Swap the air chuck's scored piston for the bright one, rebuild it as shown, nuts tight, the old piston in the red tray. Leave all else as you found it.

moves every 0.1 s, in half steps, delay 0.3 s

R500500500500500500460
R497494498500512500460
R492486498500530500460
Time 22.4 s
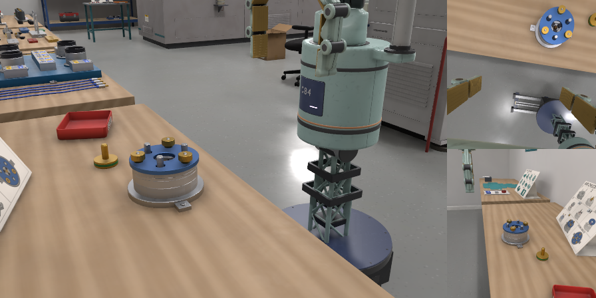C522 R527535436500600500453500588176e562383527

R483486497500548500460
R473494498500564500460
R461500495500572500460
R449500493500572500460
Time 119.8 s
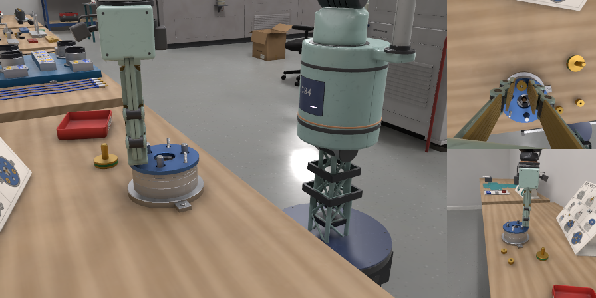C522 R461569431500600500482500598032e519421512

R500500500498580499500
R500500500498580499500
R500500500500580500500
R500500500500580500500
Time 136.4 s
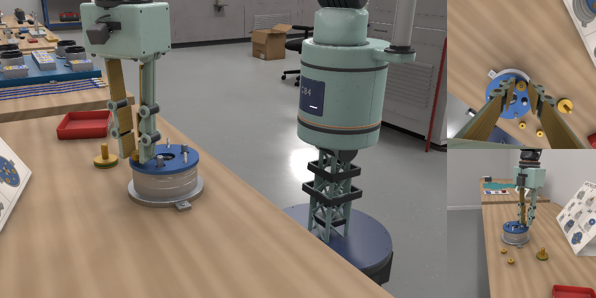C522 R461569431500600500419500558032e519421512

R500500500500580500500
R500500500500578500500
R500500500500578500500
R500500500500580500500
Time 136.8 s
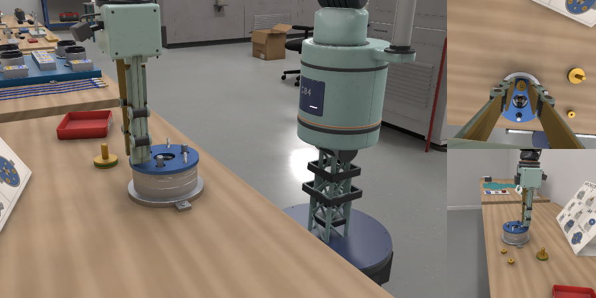C522 R461569431500600500460500592032e519420512

R500500500500580500500
R500500500500580500500
R500500500500580500500
R500502500500580500500
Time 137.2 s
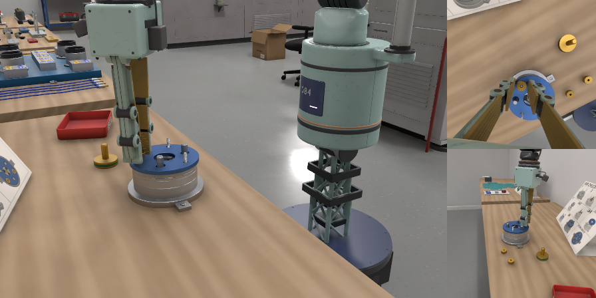C522 R461568431500600500528500596032e519421512

R500500500500580500500
R500498500500580500500
R500500500500578500500
R500502500500580500500
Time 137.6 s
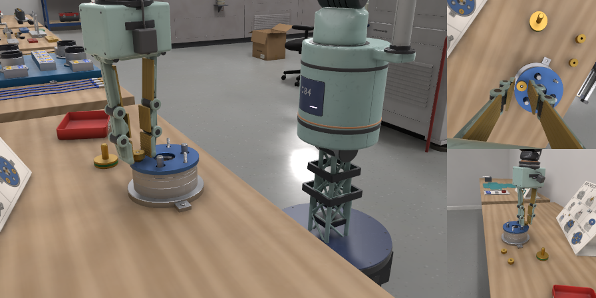C522 R461569431500600500579500562032e519421512

R500500500500564500500
R500500500500532500500
hold
hold
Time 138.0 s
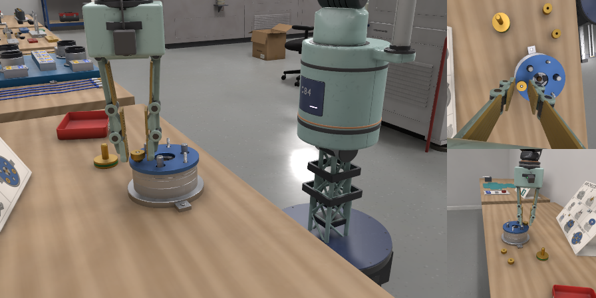C522 R461569431500600500600500504032e519421512

R500500500500498500484
hold
hold
hold
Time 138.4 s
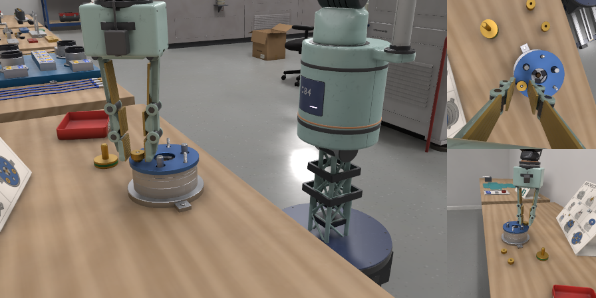C522 R461569431500600500600500490033e519421512

hold
hold
R500500500499500502491
hold
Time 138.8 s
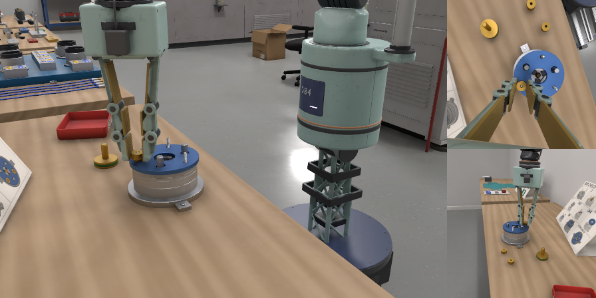C522 R461569431500600500600500491024e519421512

R500500500500500500500
hold
hold
R500498500500466500500
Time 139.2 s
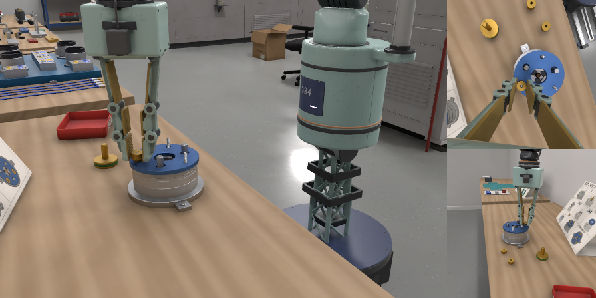C522 R461569431500600500600500491023e519420512

R500498500500432500500
R500498500500420500500
R500498500500420500500
R500498500500420500500
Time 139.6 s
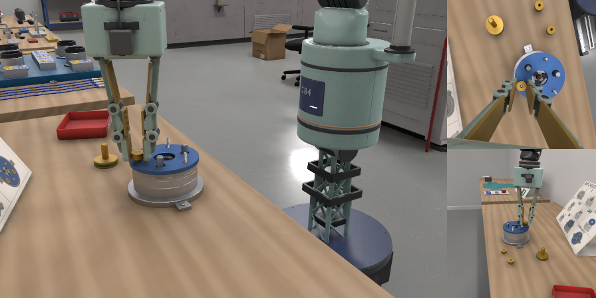C522 R461569431500600500600500501023e519421512

R500498500500420500500
R500498500500420500500
R500498500500420500500
R500498500500420500500
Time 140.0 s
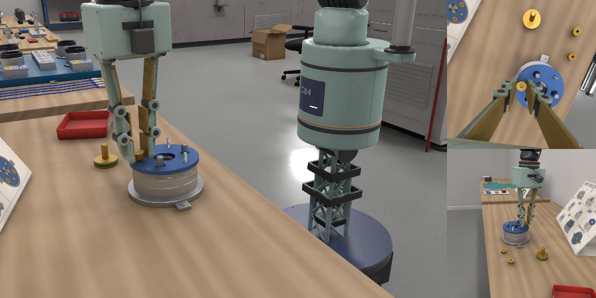C522 R461569431500600500576500565023e519420512

R500498500500420500500
R500498500500420500500
R500498500500420500500
R500498500500420500500
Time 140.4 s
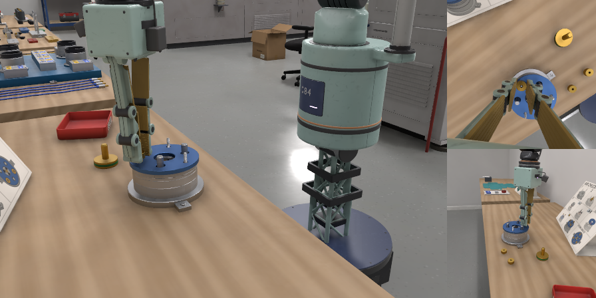C522 R461569431500600500524500597023e519420512

R500498500500420500500
R500498500500420500500
R500498500500420500500
R500498500500420500500
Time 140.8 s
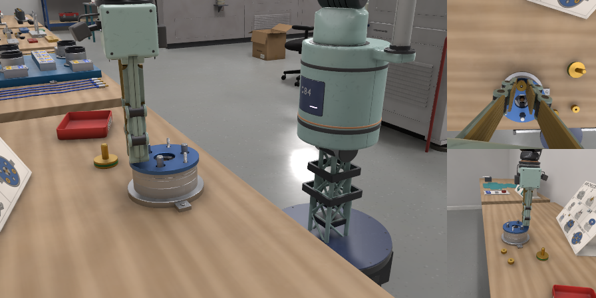C522 R461569431500600500463500593023e519421512

R500498500500420500500
R500498500500422500500
R500498500500422500500
R500498500500420500500
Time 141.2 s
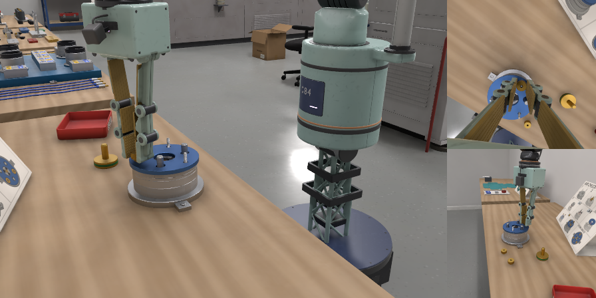C522 R461569431500600500416500554023e519421512

R500498500500420500500
R500498500500420500500
R500498500500420500500
R500498500500420500500
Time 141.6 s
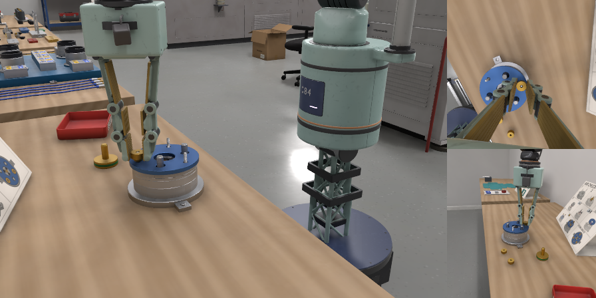C522 R461569431500600500400500504023e519421512

R500498500500420500500
R500498500500420500500
R500498500500420500500
R500498500500420500500
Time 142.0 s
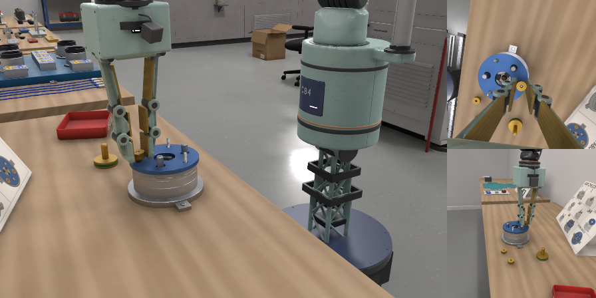C522 R461569431500600500421500438023e519421512

R500498500500420500500
R500498500500420500500
R500498500500420500500
R500498500500420500500
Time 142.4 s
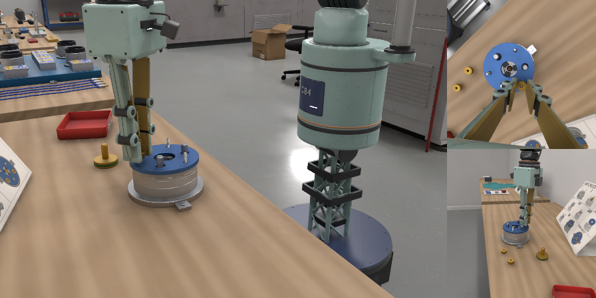C522 R461568431500600500472500404023e519421512

R500498500500430500510
R500498500500462500509
R500498500500490500500
R500500500
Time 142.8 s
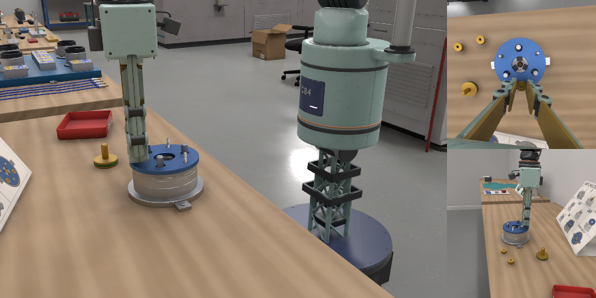C522 R461568431500600500532500405023e519420512

R500502500500512500500
R500502500500542500500
R500500500500568500500
R500500500500580500500
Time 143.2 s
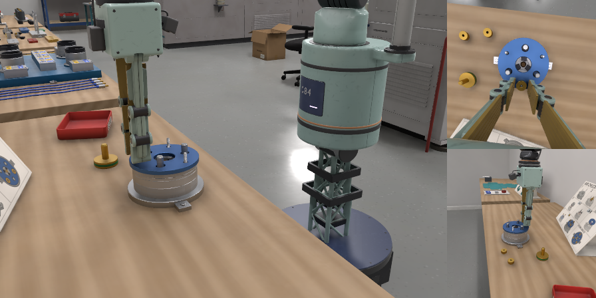C522 R461568431500600500541500409032e519420512

R500500500500580500500
R500500500500580500500
R500500500500580500500
R500500500500580500500
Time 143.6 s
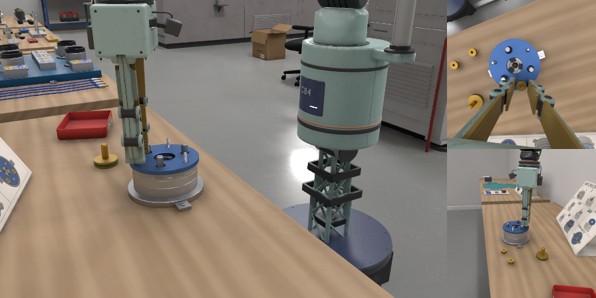C522 R461568431500600500498500400032e519420512

R500500500500580500500
R500500500500580500500
R500500500500580500500
R500500500500580500500
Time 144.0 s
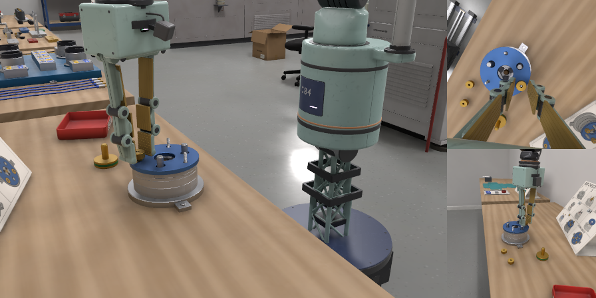C522 R461568431500600500441500420032e519421512

R500500500500580500500
R500500500500580500500
R500500500500580500500
R500500500500578500500
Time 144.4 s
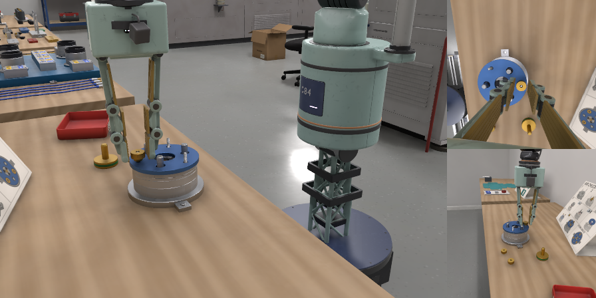C522 R461568431500600500403500477032e519421512

R500500500500580500500
R500500500500580500500
R500500500500580500500
R500500500500580500500
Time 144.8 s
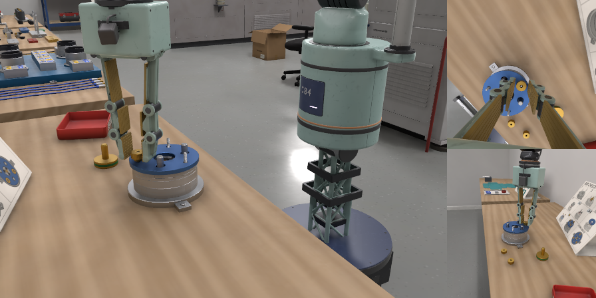C522 R461568431500600500405500530032e519421512

R500500500500580500500
R500500500500580500500
R500500500500578500500
R500500500500580500500
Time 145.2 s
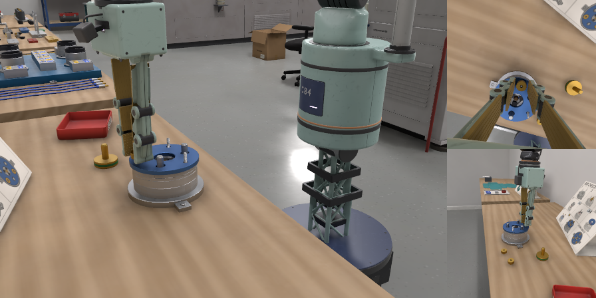C522 R461568431500600500447500585032e519421512

R500500500500580500500
R500500500500580500500
R500500500500580500500
R500500500500578500500
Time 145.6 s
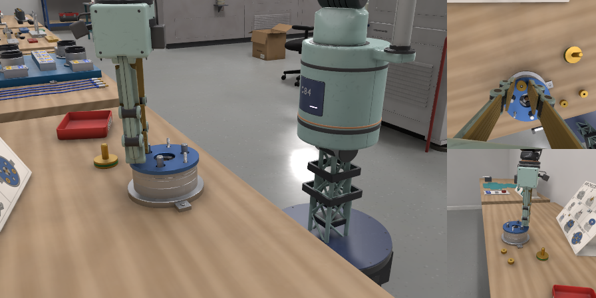C522 R461568431500600500506500600032e519421512

R500500500500578500500
R500500500500580500500
R500500500500580500500
R500500500500580500500
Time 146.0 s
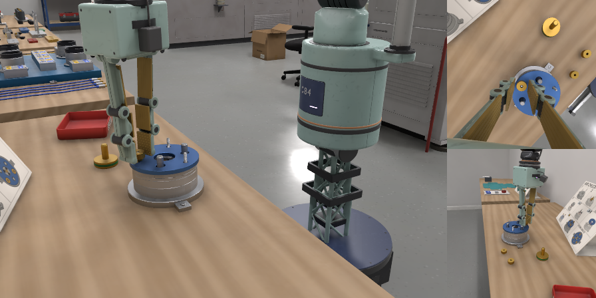C522 R461568431500600500562500578032e519421512

R500500500500580500500
R500500500500580500500
R500500500500564500500
R500500500500532500500
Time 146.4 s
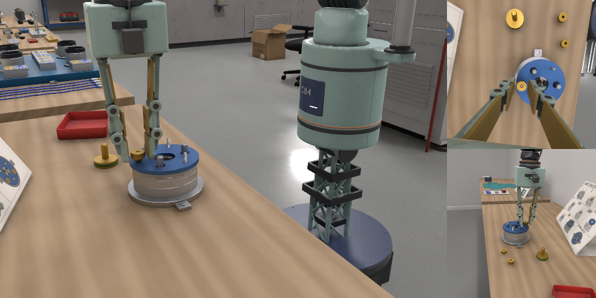C522 R461568431500600500596500527032e519421512

hold
hold
R500500500500498500484
hold
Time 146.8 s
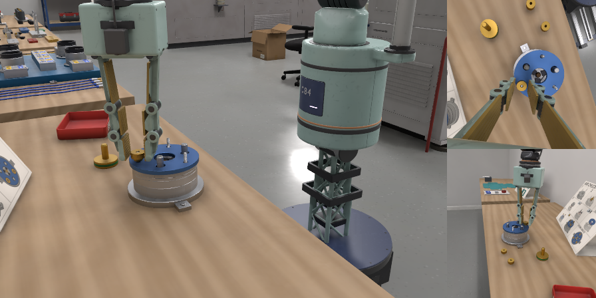C522 R461568431500600500599500490032e519421512

hold
hold
R500500500
hold
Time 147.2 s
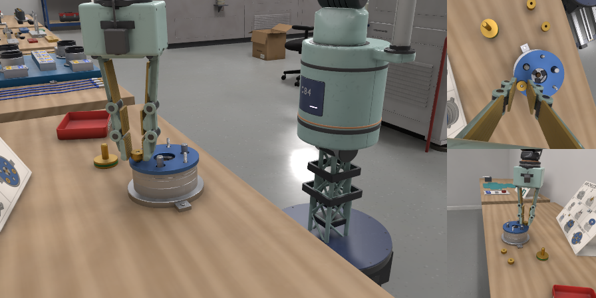C522 R461568431500600500600500490026e519421512

R500500500499500502492
hold
hold
R500500500502466501500
R500500500502432501500
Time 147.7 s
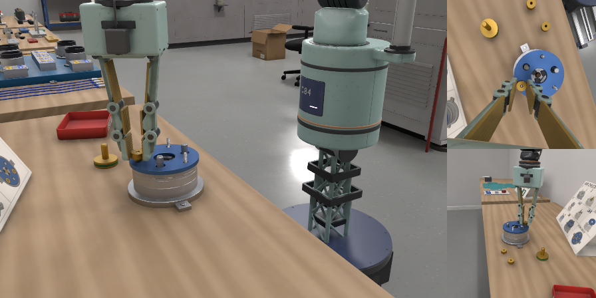C522 R461568431500600499600500491023e519420512

R500498500500420500500
R500498500500420500500
R500498500500420500500
R500498500500420500500
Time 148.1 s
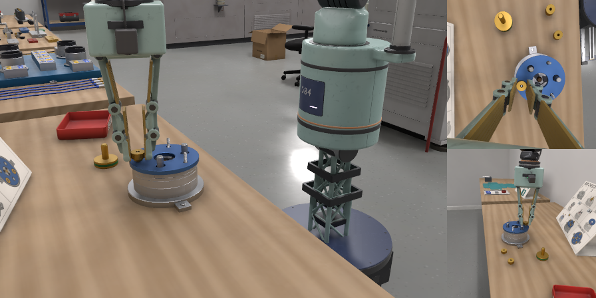C522 R461568431500600500599500516023e519421512

R500498500500420500500
R500498500500420500500
R500498500500420500500
R500498500500420500500
